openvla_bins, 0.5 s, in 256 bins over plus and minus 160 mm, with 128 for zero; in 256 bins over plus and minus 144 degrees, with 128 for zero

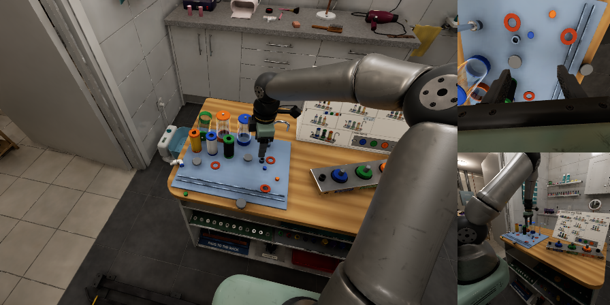R 104 -25 751, 0 64 77, 5 76 -64, 69. Base. Camera 713, 0 -64 -77

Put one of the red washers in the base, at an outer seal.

42 121 139 128 107 102 160 128 128 128
